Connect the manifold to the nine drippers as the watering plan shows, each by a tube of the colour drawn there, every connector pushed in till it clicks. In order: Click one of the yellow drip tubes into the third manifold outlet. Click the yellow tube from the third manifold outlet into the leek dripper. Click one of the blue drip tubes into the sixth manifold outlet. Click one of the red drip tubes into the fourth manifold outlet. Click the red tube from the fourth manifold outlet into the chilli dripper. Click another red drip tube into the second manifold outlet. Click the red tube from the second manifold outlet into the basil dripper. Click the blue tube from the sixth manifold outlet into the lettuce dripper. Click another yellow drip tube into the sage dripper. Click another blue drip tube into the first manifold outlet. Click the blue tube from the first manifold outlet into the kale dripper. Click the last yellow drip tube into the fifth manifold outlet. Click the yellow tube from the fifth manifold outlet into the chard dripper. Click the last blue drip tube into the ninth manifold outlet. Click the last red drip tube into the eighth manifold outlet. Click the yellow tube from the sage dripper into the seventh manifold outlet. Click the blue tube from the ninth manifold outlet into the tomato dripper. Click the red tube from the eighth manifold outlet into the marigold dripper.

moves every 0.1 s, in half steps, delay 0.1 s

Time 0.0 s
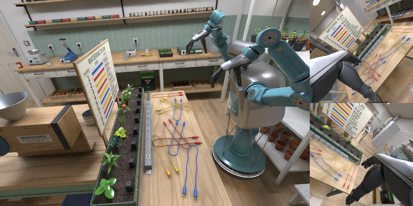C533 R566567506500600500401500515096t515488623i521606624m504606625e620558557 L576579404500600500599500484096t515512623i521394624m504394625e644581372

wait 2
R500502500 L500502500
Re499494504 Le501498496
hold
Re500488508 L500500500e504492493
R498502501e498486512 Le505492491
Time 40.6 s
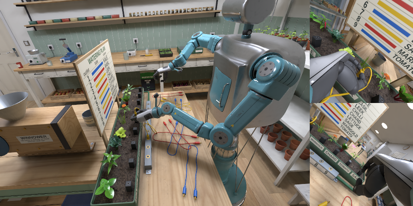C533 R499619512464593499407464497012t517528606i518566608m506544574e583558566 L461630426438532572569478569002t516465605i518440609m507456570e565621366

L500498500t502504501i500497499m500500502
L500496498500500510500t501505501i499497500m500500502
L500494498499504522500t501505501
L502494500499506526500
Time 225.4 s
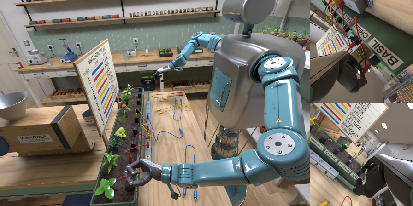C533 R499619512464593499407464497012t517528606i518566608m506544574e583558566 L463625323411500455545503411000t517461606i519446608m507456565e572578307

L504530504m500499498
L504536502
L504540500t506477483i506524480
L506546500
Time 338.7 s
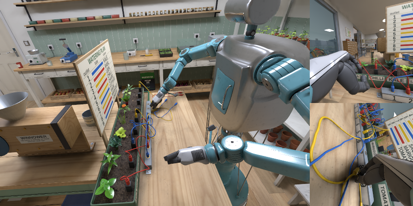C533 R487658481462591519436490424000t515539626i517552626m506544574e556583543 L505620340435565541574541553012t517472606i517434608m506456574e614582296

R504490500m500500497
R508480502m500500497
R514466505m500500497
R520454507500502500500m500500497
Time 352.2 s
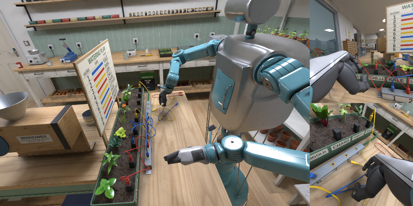C533 R500646467484592465471530591026t516518607i516575608m506544574e540580527 L506620340435565541574541553012t517472606i517434608m506456574e614582296

R453540538542488506500t501508500i501495500
R467542527532492505500i501495500e483508463
R481536515518494505500t499494499i500498499m500500499
R490520506t500495500i500498500m501500500
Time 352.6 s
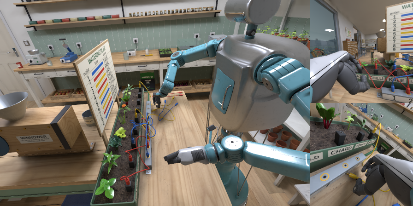C533 R491654476483598489463504593012t517528607i517567608m506544574e536581519 L505620340435565541574541553012t517472606i517434608m506456574e614582296

R498508500t500501500m500500501
Rt501503500m500500501
Rt501504500i500499500
R500502502t500502499i500496499m500500499
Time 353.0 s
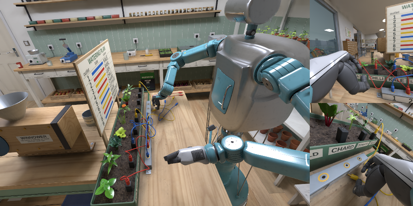C533 R489657477482598492461501592013t517527606i517566608m506543575e536582518 L505620340435565541574541553012t517472606i517434608m506456574e614582296

R496506500502500500500t500501500i500498500
R494512500t500506498i501494498m500500498
R494524498t500500501i500502500m500500501
R496532500500498500500t500499501m500500501
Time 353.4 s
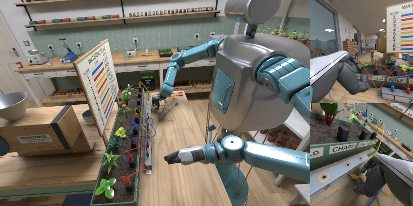C533 R488659477482598493462500592006t517531605i518561607m506543573e536583517 L505620340435565541574541553012t517472606i517434608m506456574e614582296

R498530500t500498501
R500522500
hold
Rt500503500i500498501
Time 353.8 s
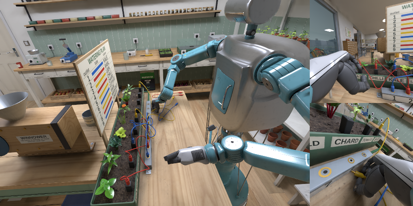C533 R488664477482598493461500592010t517529606i518565607m506543574e537586515 L505620340435565541574541553012t517472606i517434608m506456574e614582296

R498502500t500505500i500496500
Ri500495500
Ri500495500
Ri500495500
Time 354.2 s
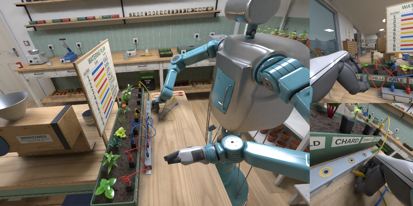C533 R488664477482598492461500592004t517533606i518561608m506543574e537586515 L506620340435565541574541553012t517472606i517434608m506456574e614582296

Rt500497500i500499500
Rt501504497i501494496m500500498
R500502498t502513493i503488492m500500497
Rt502518490i503484490m500500497
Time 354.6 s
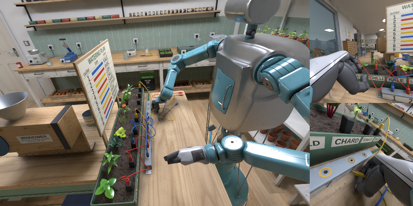C533 R488665477482598492461500592002t518533605i519558607m506543573e537586515 L505620340435565541574541553012t517472606i517434608m506456574e614582296

Rt502516492i502486492m500500497
Rt502514494i501487494m500500497
R500490500502500500500t501509496i500491496m500500497
R500474500502498500500m500500497
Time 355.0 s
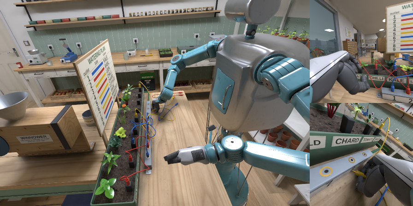C533 R488665477482598493461500592000t517535605i518558607m506543569e537586515 L505620340435565541574541553012t517472606i517434608m506456574e614582296

R496460500510492498500t502510495i502490495m500500497
R494448498526480495500m500500497e479466485
R490442494540470493500t502512494i502489494m500500497e471460469
R488438492548464494500t502514492i503486492m500501498e471460463
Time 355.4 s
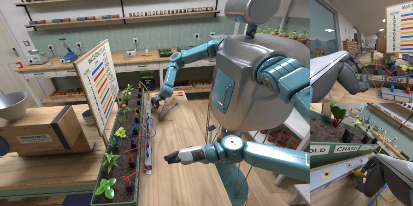C533 R487655477485599504451489587001t518535605i518558607m507543565e534582514 L506620340435565541574541553012t517472606i517434608m506456574e614582296

R486442492552460494500t502514493m500501498e475462461
R484446493554458492500t501510495i502490494e477462461
R482450493554460492500m500501499e481462461
R482454493554460492500e483464463
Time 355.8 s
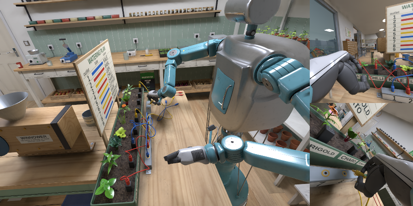C533 R484643477484592537428464559001t518535605i518558607m506545563e529574506 L506620340435565541574541553012t517472606i517434608m506456574e614582296

R480456493554458494500e485460465
R478460495554458492500
R476460495552460492500
R474464495552460492500
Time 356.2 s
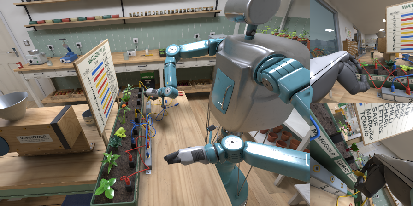C533 R479633477472572563414452517001t518535605i518558607m506545563e526566499 L505620340435565541574541553012t517472606i517434608m506456574e614582296

R470466497552458494500e498476496
R468466497552458494500e501490516
R462470499554458492500t501511494i502489493e505500530
R456472500554460492500t502514493i503486492e507498536
